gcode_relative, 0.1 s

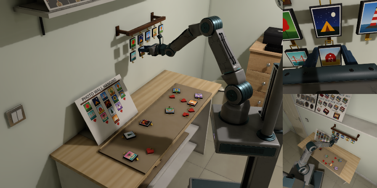R 637 -438 405, 90 -42 -15, -42 -91 0, 57. Base. Camera 388 1290 1061, 13 -85 -50, -99 -14 -1

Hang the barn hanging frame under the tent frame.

G91 G1 X1.6 Y-0.5 Z-2.5 A-0.8 B-1.6 C-0.2 S46.8
